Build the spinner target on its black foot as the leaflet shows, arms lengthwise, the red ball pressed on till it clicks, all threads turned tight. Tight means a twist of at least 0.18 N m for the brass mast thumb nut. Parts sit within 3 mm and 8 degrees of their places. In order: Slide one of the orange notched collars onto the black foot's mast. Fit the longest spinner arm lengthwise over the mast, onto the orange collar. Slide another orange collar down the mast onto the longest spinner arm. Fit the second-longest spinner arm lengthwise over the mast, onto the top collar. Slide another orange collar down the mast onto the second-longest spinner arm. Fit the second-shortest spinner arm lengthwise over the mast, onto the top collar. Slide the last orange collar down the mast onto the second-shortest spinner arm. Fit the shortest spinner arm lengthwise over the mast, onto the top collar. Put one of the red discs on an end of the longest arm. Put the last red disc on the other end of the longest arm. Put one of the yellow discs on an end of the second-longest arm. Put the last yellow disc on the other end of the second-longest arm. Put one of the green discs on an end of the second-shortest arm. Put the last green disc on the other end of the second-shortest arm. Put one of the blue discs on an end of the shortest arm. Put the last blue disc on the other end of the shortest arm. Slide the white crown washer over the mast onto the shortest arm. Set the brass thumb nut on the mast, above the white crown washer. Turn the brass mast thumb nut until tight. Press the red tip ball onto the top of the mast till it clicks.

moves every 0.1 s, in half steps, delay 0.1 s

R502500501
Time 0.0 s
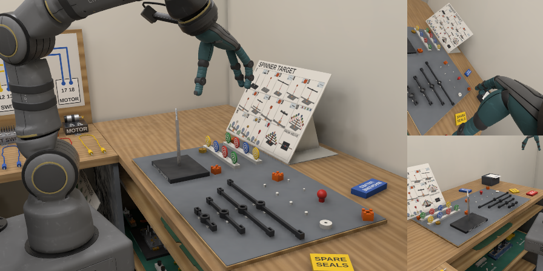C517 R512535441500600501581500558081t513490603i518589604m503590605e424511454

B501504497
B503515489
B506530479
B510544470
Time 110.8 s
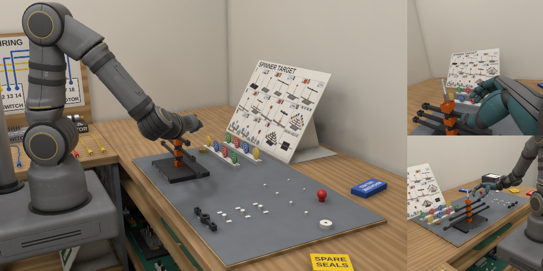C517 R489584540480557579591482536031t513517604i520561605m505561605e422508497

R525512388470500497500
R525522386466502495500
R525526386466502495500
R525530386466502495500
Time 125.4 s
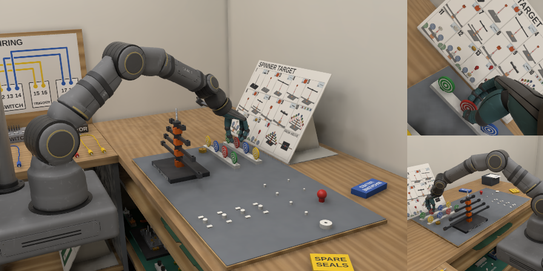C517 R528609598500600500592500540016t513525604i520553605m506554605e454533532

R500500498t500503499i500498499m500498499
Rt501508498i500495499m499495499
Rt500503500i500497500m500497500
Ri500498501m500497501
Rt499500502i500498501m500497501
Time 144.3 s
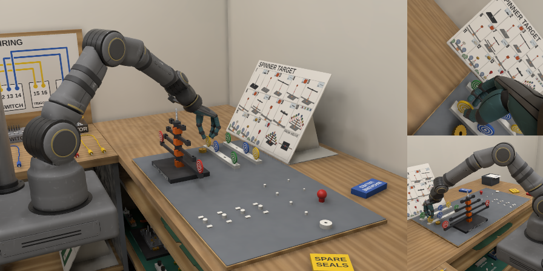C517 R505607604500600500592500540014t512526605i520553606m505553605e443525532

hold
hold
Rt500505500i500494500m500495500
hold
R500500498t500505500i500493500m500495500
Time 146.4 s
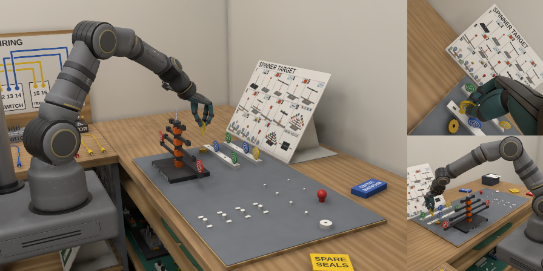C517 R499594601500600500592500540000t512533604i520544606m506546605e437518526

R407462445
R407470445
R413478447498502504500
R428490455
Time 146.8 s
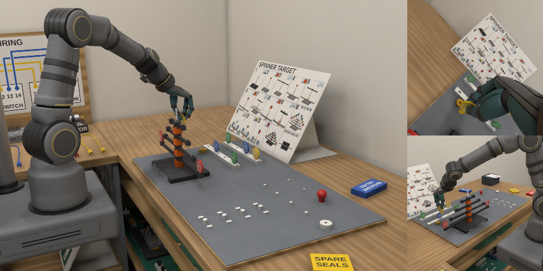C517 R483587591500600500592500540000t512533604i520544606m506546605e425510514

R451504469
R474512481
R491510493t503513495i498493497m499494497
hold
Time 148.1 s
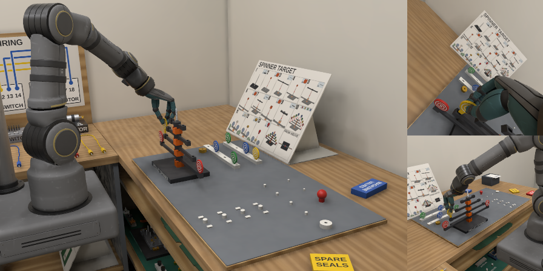C517 R472588585502600503595497530000t512533604i520544605m506546605e418508507

R502510498
R502510498
R502510500
R500510500
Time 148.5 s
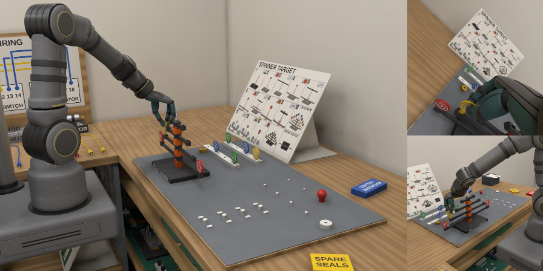C517 R472590585503600504596496527000t512533604i520544605m506546605e419508508

R500508498
R500508498
R502504498
hold
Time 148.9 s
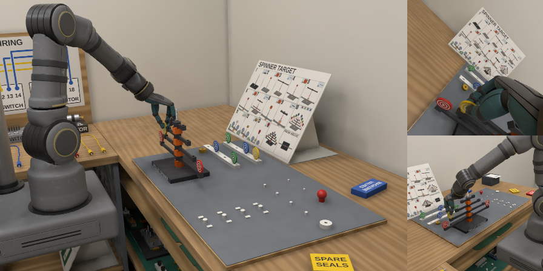C517 R471591585503600504596496527000t512533604i520544606m506546605e419509509

hold
Rt502510497i499495498m499495498
Rt501503499i500498499m500498499
Rt500499500i500501500m500501500
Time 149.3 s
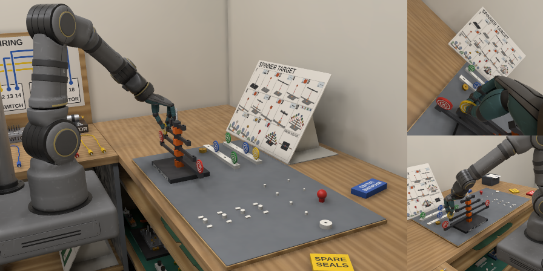C517 R472592585503600504596496527000t512533604i520544606m505546605e419509509

Rt500499500
Rt500498500i500502500m500502500
Rt500498500i500502500m500503500
Rt500495500i500506500m500505500
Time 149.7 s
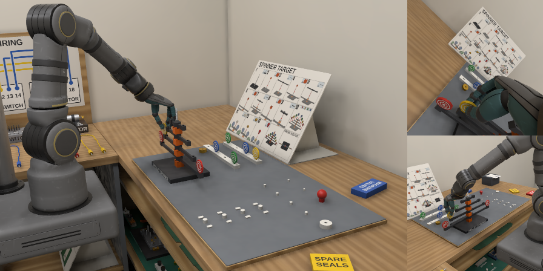C517 R472592585503600504596496527004t512531604i520546606m506548605e419509509

Ri500507500m500504500
Ri500505500
hold
R502496498
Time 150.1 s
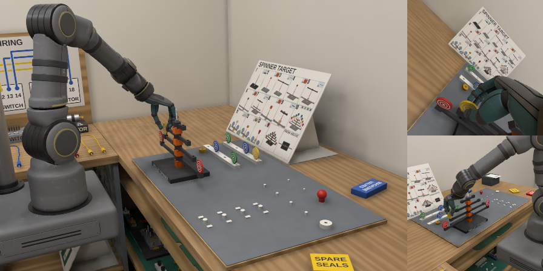C517 R472592585503600504596496527013t512526604i520552606m506552605e419509509

R502482498
R504462498
R521448494
R545444488500498500500
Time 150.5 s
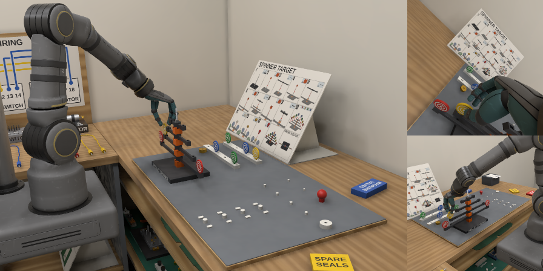C517 R472587585503600504596496527014t512526604i520553606m506552605e419508508

R578460480498496502500
R605482474498494502500
R619506472498494502500
R621520472498494500500
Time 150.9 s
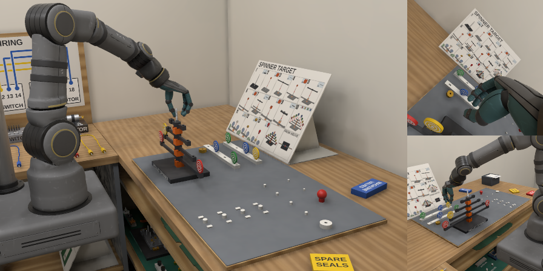C517 R486581581502600503595497530014t512526604i520553606m506552605e420508507

R619528472498494500500
R617534471500494500500
R618538469500494500500
R618540469500494500500
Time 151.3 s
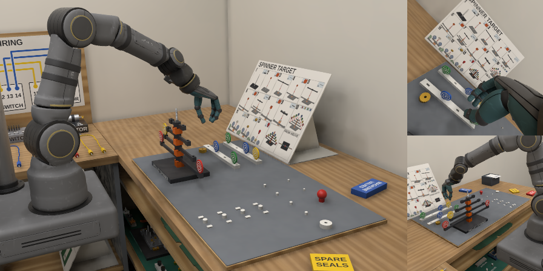C517 R508587576501600502594498534014t512526604i520553606m506552605e429511512

R617540471498494502500
R615540473498494502500
R611540473498494500500
R601538474500494500500
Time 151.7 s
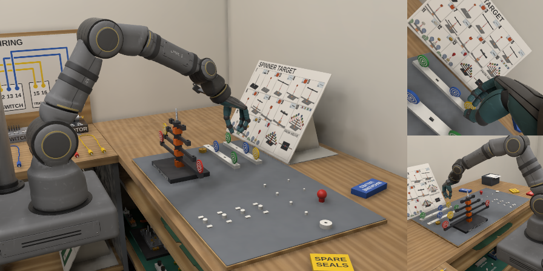C517 R529594571500600500593500537014t512526604i520553606m506552605e444518516

R574536481
R547532489
R522522496
hold
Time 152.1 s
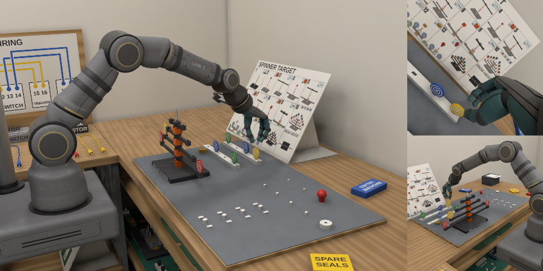C517 R541600568499600500592501540014t512526604i520553606m506552605e456526516

hold
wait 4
R498498500
hold
hold
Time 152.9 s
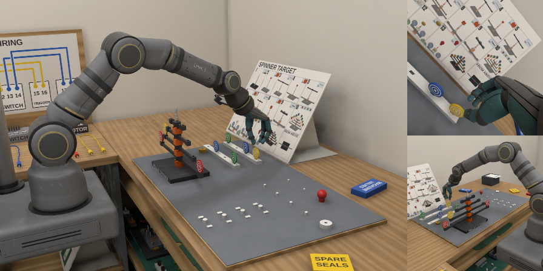C517 R542601568500600500592500539014t512526604i520553606m506552605e457527516

hold
R496516502500498500500
R492532503
R491542505
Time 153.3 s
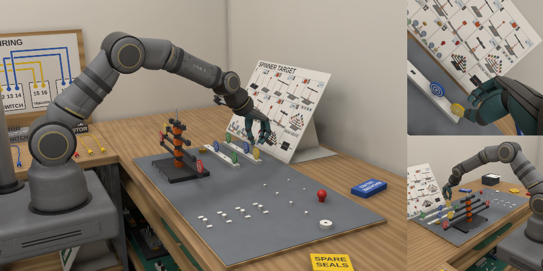C517 R541603568500600500592500540014t512526604i520553606m506552605e456527516

R495538506
R498526504
hold
hold
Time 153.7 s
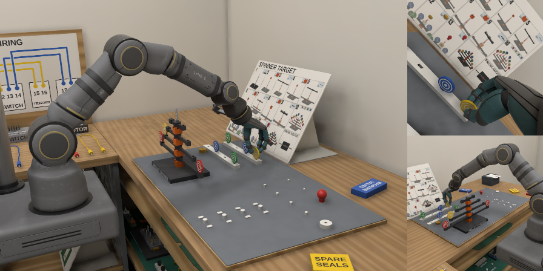C517 R540609569500600500592500540014t512526604i520553606m506552605e458528518

R500498500
hold
Rt500502500i500496499m500498500
Rt500505500i500494499m500496500
Ri500494500
Rt500504500m500496500
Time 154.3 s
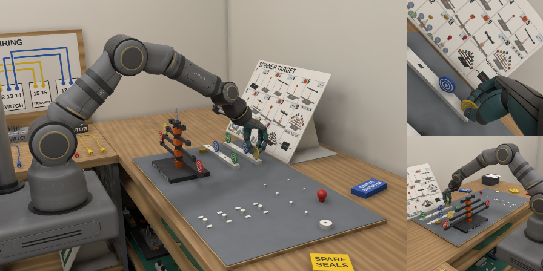C517 R540609569500600500592500540008t512529604i520549605m506550605e458528518

Rt500504500i500496500m500496500
Rt500504500i500495500m500496500
Rt500501500m500495500
Rt501503499i499498499m500499499
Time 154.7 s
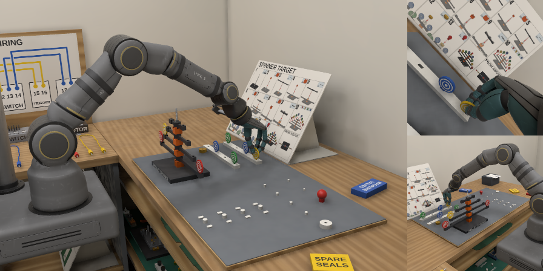C517 R540609569500600500592500540001t512531605i521545606m506546605e457528518

Rt501509497i498497498m499498498
Rt502515494i498495497m499496497
R500496500
R500482500i498493497m500494497
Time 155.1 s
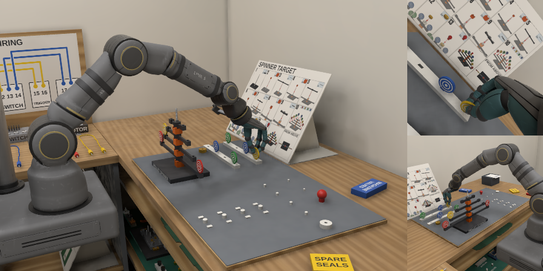C517 R540609569500600500592500540000t513533604i520545605m505546605e458528518

R500464498
R498448496
R491440489t501512496
R471440473
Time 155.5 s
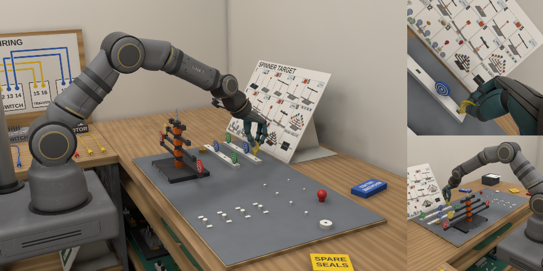C517 R540602569500600500592500540000t513533604i520545605m506546605e456527517

R448446455
R428454439
R418462430498502502500
R413468425
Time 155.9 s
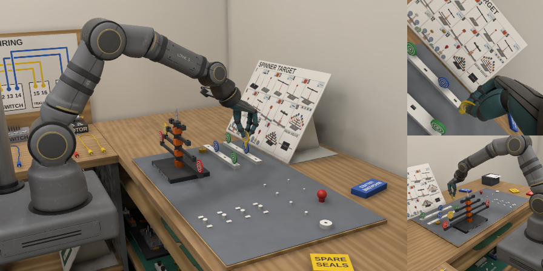C517 R530593561501600501592499540000t512533604i520545605m506546605e447518511

R413470423
R411470423
R411470423500502504500
R411472423
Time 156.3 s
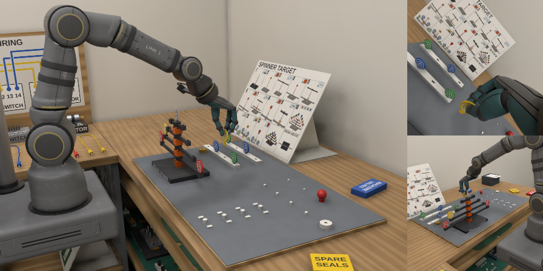C517 R514587547500600500592500539000t512533604i520545605m506546605e429510503

R413474423498502504500
R420484430
R430496439
R456516459
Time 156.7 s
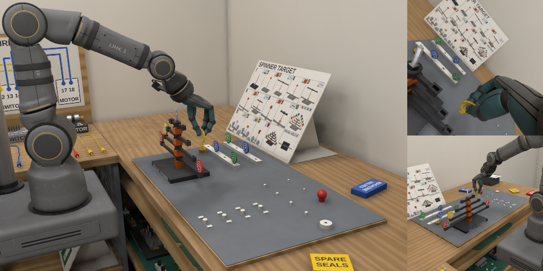C517 R499583534500600500592500538000t512533604i520545605m506546605e409508499

R480528480
R498526496
hold
R502502500500500502500
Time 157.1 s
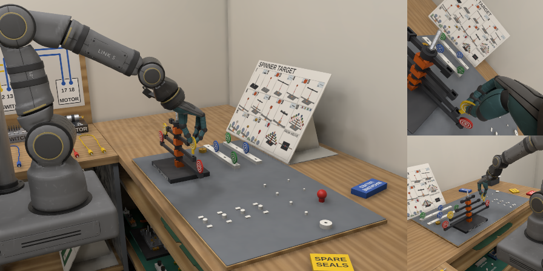C517 R494587531499600499592501538000t512533604i520545605m506546605e403508497

hold
hold
R500502500500504498500
R498502502502506496500
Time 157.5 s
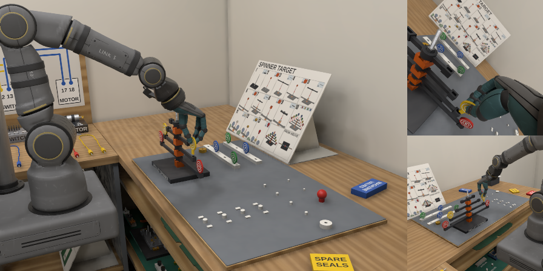C517 R494587531498600499592502538000t512533604i520545605m506546605e404508497

R498504502503508494500
R498504502503508494500
R500506502
R502508500
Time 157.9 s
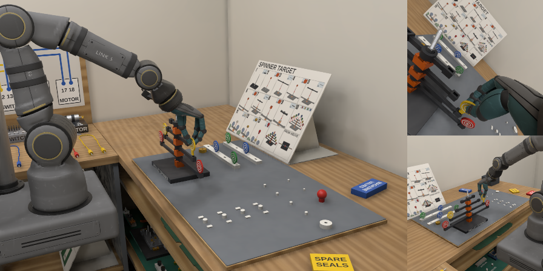C517 R494588531502600501594498534000t512533604i520545605m506546605e402509498

R502510500
R502512500
R502510500
R502510500
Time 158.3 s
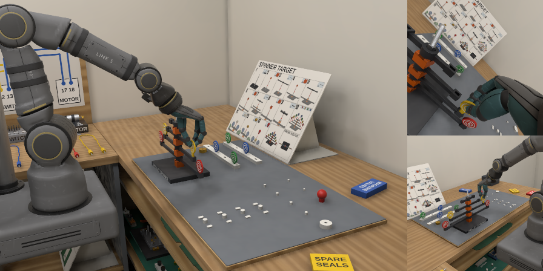C517 R494589531502600501594498533000t512533604i520545605m506546605e402509498

R504508500500498500500
R504508500
hold
hold
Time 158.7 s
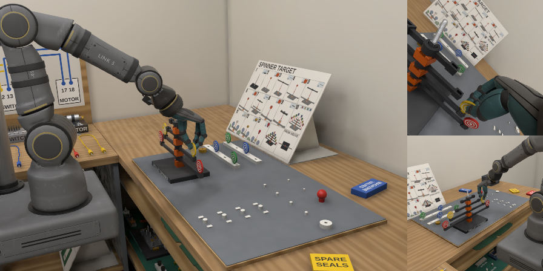C517 R494591531502600501594498534000t512533604i520545605m506546605e404508498

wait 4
R502500500
hold
hold
Rt500506498i500497499m499497499
Rt501500500i500499500m500499500
Rt500499500i500501500m500501500
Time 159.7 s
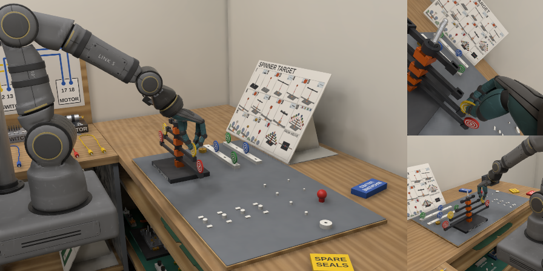C517 R494591531502600501594498534000t512533604i520545605m506546605e404508498

Rt500499500i499502500m500502500
Rt500498500i500502500m500503500
Rt500498500i500503500m500503500
Rt500495500i500505500m500504500
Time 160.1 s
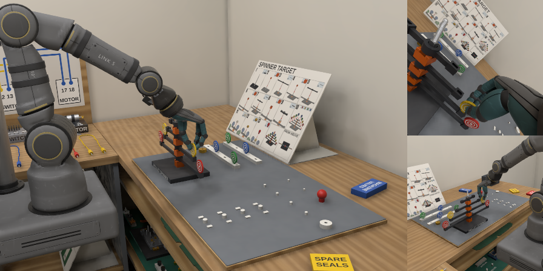C517 R494591531502600501594498534004t512531604i520547606m506548605e404508498

Ri500505500
hold
Rm500501500
R502490498
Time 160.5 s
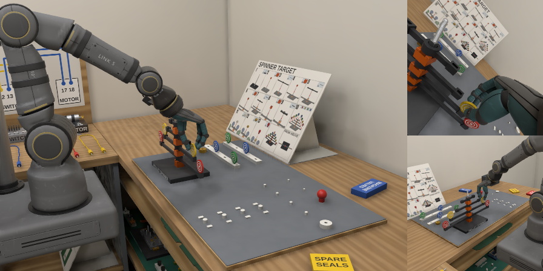C517 R494591531502600501594498534013t512527604i520552606m506552605e404508498

R502472498
R507456513500498500500
R514452538500496500500
R525462569500488500500
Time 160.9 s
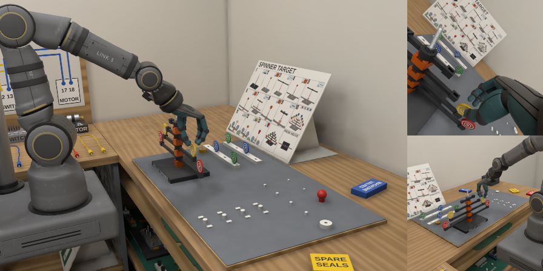C517 R495587532502600501594498534013t512526604i520553606m506552605e402509498

R535480594500478500500
R540494606500466502500
R540500606500460502500
R540504606502460500500
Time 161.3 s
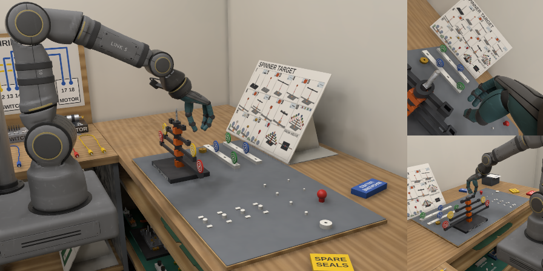C517 R500582547502600500589498546013t512526604i520553606m506552605e411508500

R541510611502464500500
R543516617502474500500
R545522619500490500500
R543528617500510500500
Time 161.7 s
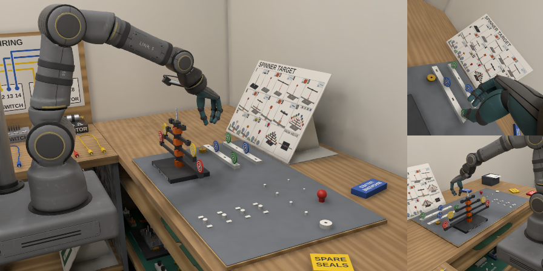C517 R507584567500600500577500564013t512526604i520553606m506552605e429510505

R541534615502528498500
R541538613502536498500
R539542610502540498500
R540544608500534498500
